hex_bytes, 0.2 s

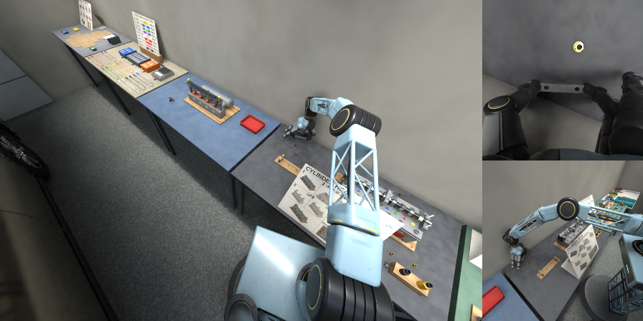R 425 911 847, 0 100 0, -96 0 27, 76, tips 0 -52 176, 30 112 167, 0 47 178, -30 108 170. Base. Camera 938, 0 82 57, 100 0 0

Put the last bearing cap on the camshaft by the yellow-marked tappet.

8008008008008008009888008008008007BE824800800800800800800800800800
